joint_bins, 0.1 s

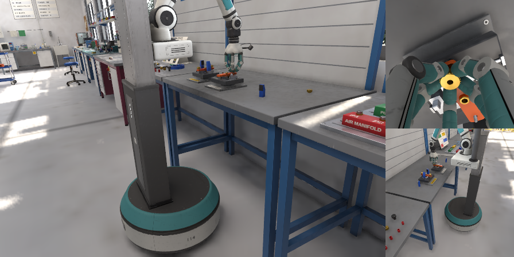R joints 0 26 126 0 28 168, 475 1 915, 0 0 -100, -98 -21 0, 18, tips 0 -16 146, 16 -5 146, 10 15 147, -10 14 146, -16 -6 146. Torso joints 741. Base. Camera -394 -1323 1150, 37 86 -35, 91 -42 -6

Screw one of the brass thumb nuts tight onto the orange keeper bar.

128 128 128 128 128 128 7 128 121 132 138 123 134 134 138 134 122 138 134 118 123 134 128 128 128 128
